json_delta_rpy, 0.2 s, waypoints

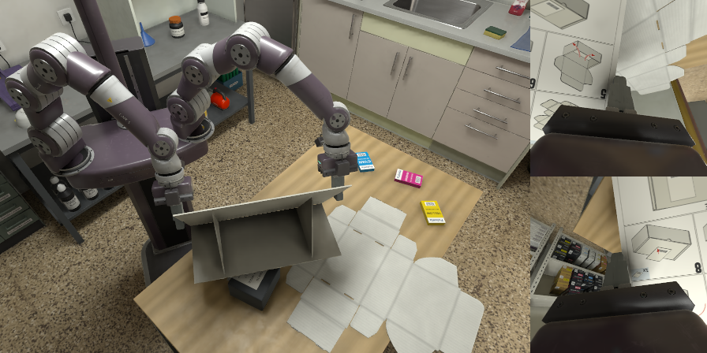R 390 69 235, 39 -8 -92, 18 98 -1, 0. L 469 498 246, 40 -5 -92, 16 99 2, 0. Base. Camera 960 99 993, -63 23 -74, 36 93 -1

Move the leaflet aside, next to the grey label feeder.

{"right": {"position": {"x": 1.3, "y": 7.5, "z": 3.1}, "rotation": {"roll": 1.3, "pitch": -0.2, "yaw": 0.5}}, "left": {"position": {"x": -1.9, "y": -7.0, "z": -1.7}, "rotation": {"roll": -1.2, "pitch": 0.4, "yaw": -0.1}}, "base": {"forward": 0.1, "left": -0.4, "turn_left": -0.5}}
